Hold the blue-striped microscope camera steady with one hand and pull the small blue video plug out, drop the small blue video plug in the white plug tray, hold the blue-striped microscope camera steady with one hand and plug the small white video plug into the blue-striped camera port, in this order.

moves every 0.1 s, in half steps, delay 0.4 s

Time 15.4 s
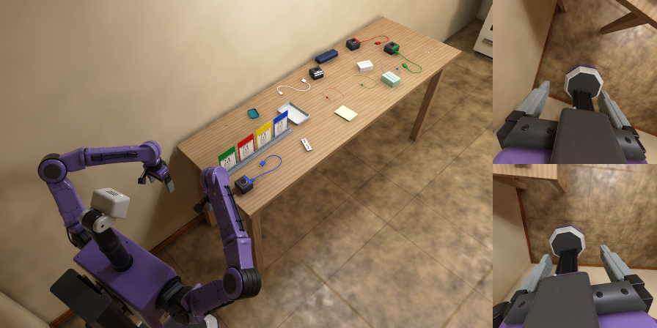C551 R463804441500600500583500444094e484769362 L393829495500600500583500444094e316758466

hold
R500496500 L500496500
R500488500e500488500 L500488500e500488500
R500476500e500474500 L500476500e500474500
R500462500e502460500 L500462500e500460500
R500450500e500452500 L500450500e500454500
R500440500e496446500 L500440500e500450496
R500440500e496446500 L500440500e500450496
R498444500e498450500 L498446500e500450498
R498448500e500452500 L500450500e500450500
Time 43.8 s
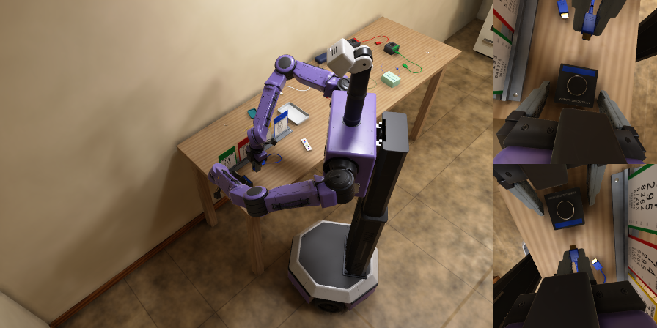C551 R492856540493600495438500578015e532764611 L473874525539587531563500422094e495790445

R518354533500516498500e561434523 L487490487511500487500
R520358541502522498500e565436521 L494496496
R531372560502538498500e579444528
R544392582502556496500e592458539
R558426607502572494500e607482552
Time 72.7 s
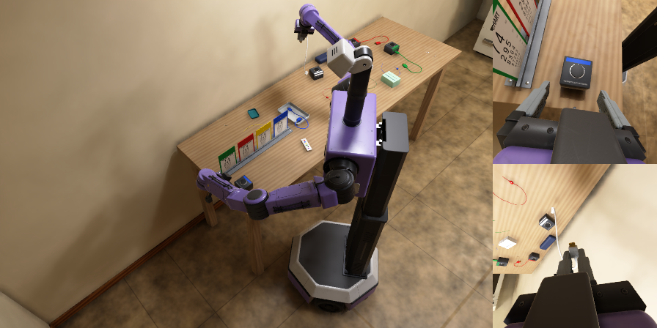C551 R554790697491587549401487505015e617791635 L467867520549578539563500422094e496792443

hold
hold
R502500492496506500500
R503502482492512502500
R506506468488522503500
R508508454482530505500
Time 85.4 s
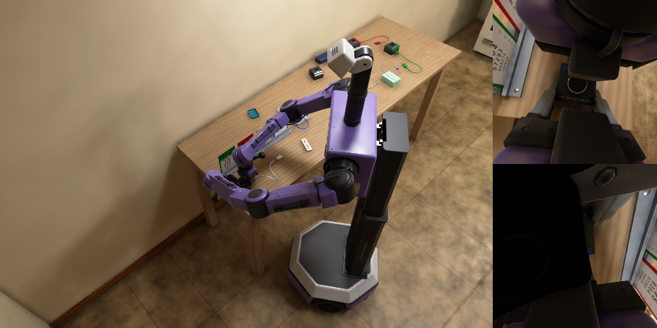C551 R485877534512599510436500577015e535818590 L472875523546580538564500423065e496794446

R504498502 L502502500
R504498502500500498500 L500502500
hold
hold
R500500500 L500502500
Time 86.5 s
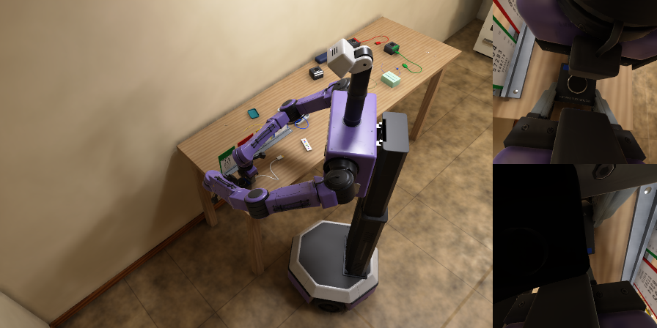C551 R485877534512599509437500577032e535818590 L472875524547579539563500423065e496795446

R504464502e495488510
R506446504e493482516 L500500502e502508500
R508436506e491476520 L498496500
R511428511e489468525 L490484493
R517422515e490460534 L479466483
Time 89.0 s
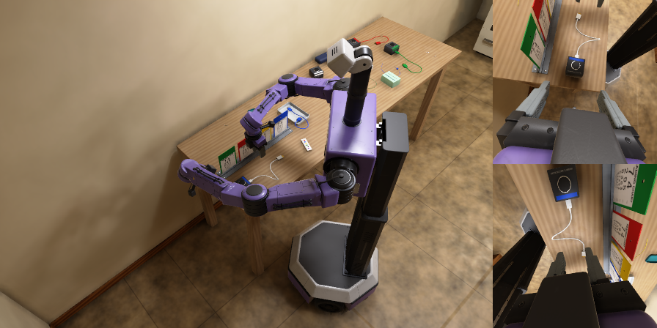C551 R496837544512599509437500577040e533795609 L454839509547579539563500423094e494778439

hold
hold
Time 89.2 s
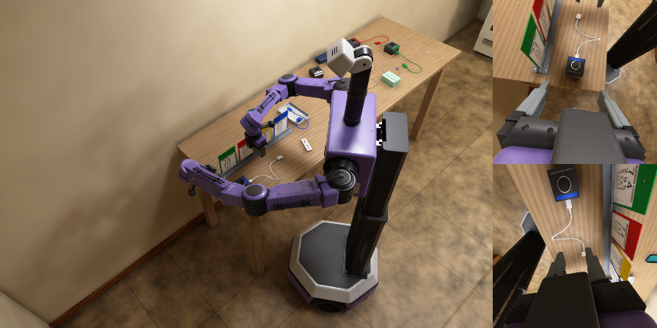C551 R496837543512599509437500577040e533795609 L454839509547579539563500423094e494778439

hold
hold
hold
hold
hold
hold
hold
hold
hold
hold
R500498500
done
